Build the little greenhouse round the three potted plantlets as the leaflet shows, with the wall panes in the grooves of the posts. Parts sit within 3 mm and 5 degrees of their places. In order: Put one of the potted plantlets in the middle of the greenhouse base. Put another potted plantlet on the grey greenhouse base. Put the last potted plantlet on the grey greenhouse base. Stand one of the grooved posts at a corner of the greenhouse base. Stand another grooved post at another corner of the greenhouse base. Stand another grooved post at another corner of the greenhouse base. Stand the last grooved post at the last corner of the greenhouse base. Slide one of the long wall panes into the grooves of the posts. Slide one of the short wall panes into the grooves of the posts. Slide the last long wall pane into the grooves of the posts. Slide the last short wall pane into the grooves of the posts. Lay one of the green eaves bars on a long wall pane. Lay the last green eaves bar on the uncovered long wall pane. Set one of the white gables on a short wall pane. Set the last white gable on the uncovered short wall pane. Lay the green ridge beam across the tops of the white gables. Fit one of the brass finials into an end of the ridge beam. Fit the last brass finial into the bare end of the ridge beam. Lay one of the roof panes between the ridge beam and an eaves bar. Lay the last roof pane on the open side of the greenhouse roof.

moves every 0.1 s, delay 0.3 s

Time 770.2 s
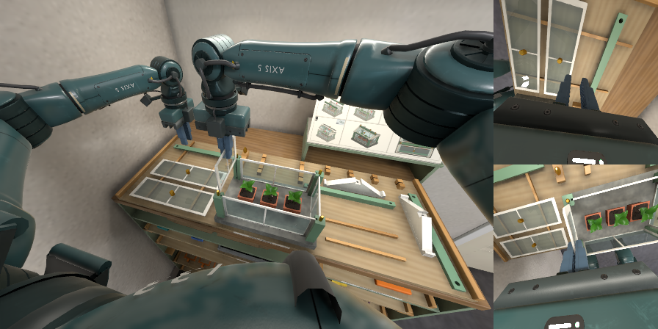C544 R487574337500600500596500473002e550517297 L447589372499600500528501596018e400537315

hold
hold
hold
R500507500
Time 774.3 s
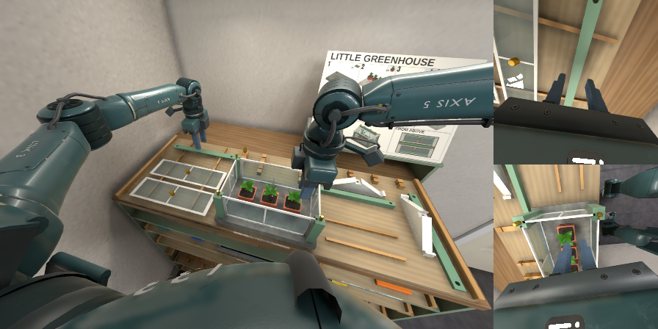C544 R536584314500600500476500403018e597508281 L451607391499600500527500596038e418545325

R554507476499548500500e534505453
R553508476499548499500e535516451
R552508477499548499500e534529450
R550508478500545499500e529535450
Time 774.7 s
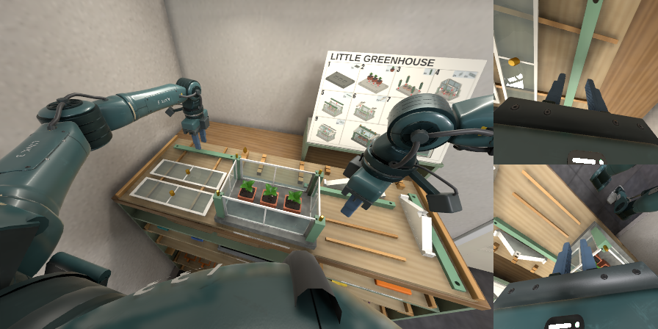C544 R559586303499600500417499444018e614506263 L451607391499600500527500596038e418545325

R541506482500536499500e520529458
R529504487499526499500e512523471
R516503494499514499500
L500501501
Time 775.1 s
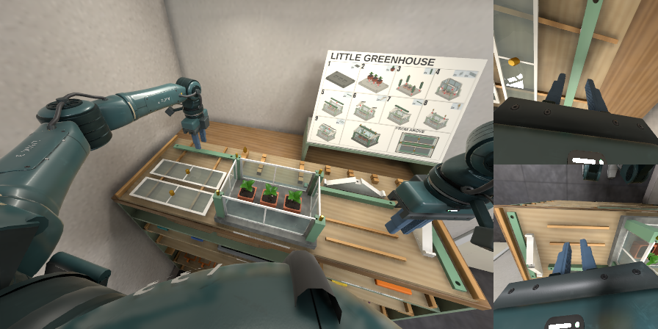C544 R581589293499600500400499508018e628517241 L451607391499600500527500596038e418545325

hold
hold
L501508500
L501516500499501500500
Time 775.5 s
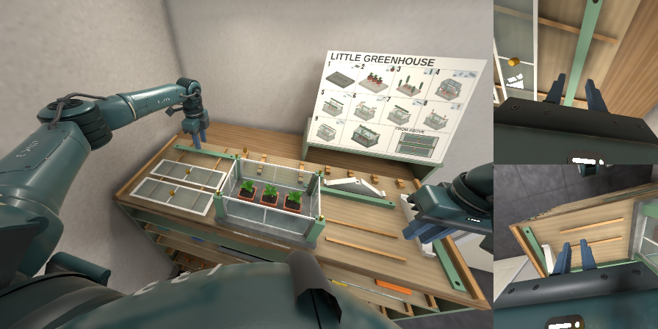C544 R586590291499600499403499526018e632523233 L451607391499600500527500596038e418545325

L500521500
L500521500
L500518499
L500513500
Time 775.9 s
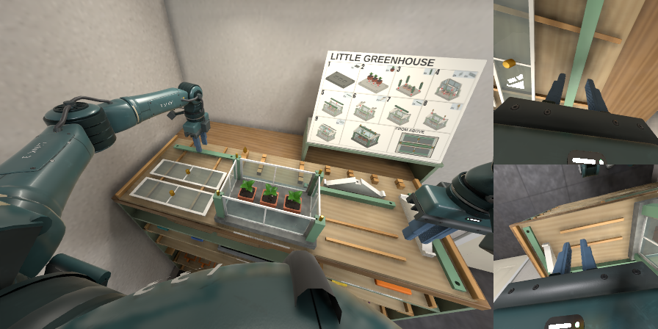C544 R586590291500600499403500526018e632523233 L452612391499600499528501596038e419546325

L500507500
hold
hold
L500500500500500500462
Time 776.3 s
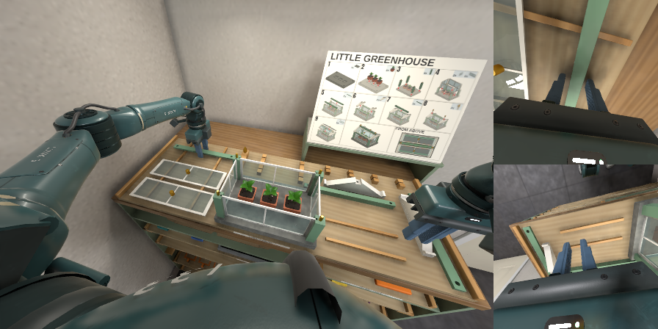C544 R586590291500600499403500526018e632523233 L452619391499600499528501596038e421550325

hold
hold
hold
hold
hold
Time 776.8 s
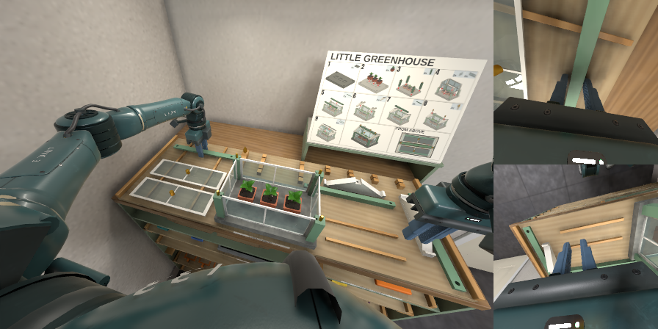C544 R586590291500600499403500526018e632523233 L452619391499600499528501596025e421550325

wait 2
L500489500
L501478500
L504471497
L509472493
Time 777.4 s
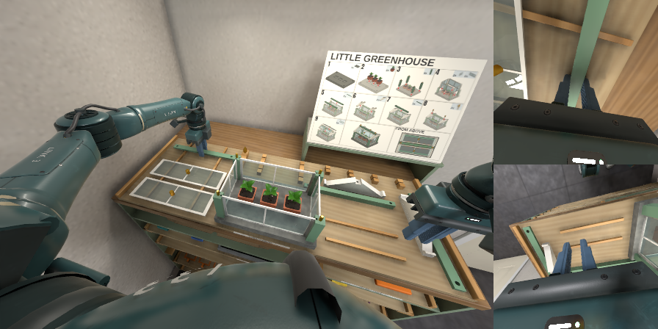C544 R586590291500600499403500526018e632523233 L452618391499600499528501596021e421550325

L520475486e496485500
L531480479
L538480474
L541479471
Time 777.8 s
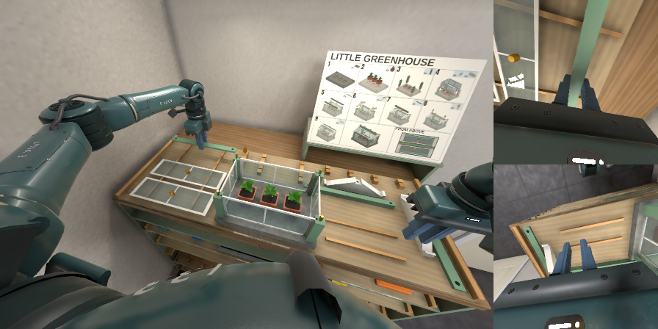C544 R586590291500600499403500526018e632523233 L455607389499600500528501596021e419545325

L543478470
L543478470500500499500
L543478471
L543479471
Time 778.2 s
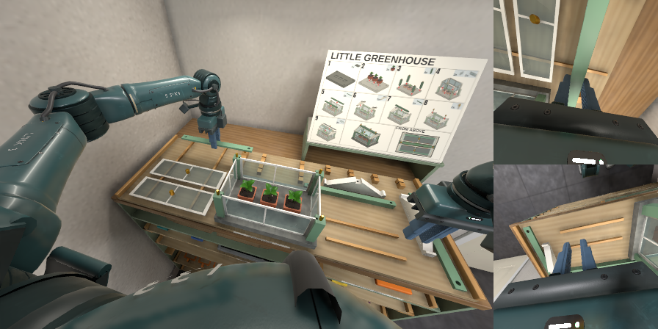C544 R586589291500600499403500526018e632523233 L471597378499600500528501596021e419540325

L544480470
L544483469
L544487469
L545492469
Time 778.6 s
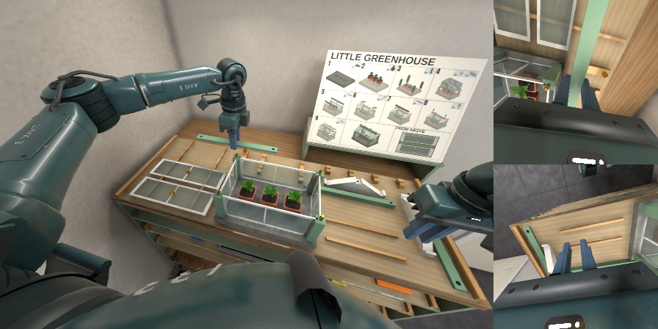C544 R586590291500600499403500526018e632523233 L491588366499600500528500596021e425536327

L542495471
L537498474
L525503482
L514508491
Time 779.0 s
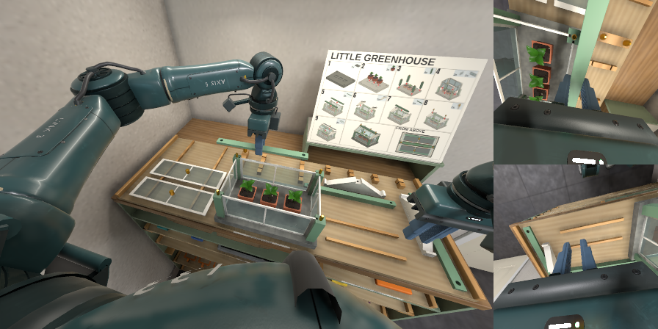C544 R586590291500600499403500526018e632523233 L510583352499600500528500596021e438533330

L505507497
hold
hold
hold
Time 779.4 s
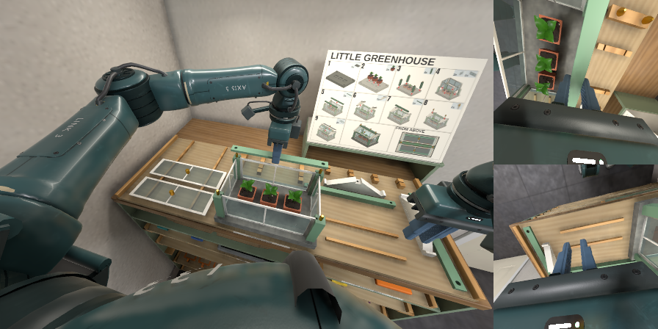C544 R586590291500600499403500526018e632523233 L520585346499600500528500596021e447533330

L500503500
L500506500
L500507500
L500506500
L500506500
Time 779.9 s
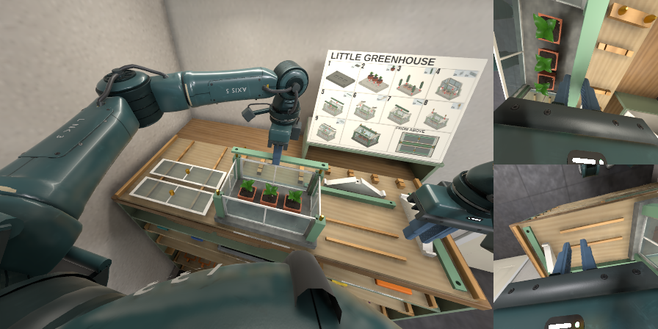C544 R586590291500600499403500526018e632523233 L520586346499600500528500596021e447534330

L499507500
L499507500
L500506500
L500505500
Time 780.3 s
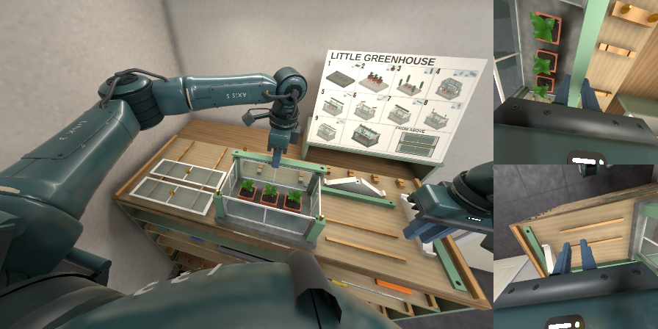C544 R586590291500600499403500526018e632523233 L520589346499600500528500596021e447535330

L500503500
L500502500
L500501500501500500500
hold
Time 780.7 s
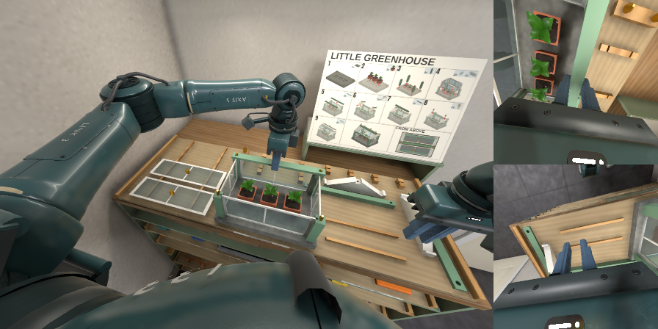C544 R586590291500600499403500526018e632523233 L519591346499600500528500596021e447537330

hold
L500501501500500500517
hold
L500501500
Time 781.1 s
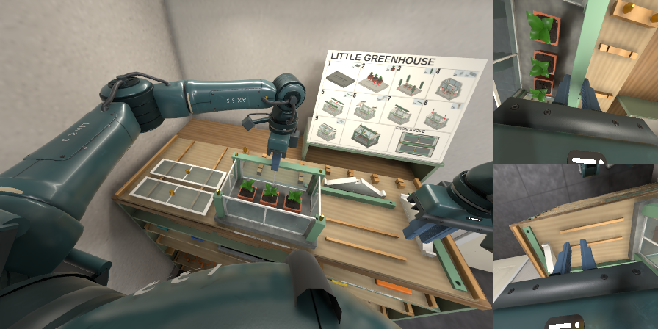C544 R586590291500600499403500526018e632523233 L520591346499600501528499596021e447537330

hold
hold
hold
R508504498500500500520 L499489501
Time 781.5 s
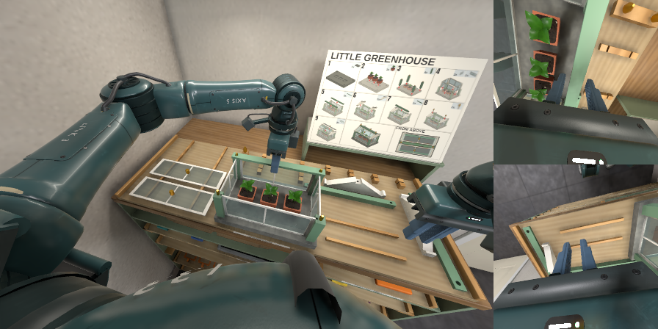C544 R586590291500600499403500526018e632523233 L520592346499600501528499596038e447537330

R518509496 L496479502500502500500
R530516493 L487480505500509500500
R538520492 L474487510499517501500e479491499
R542523491 L459491516499525500500
R543523491 L450493520500531500500
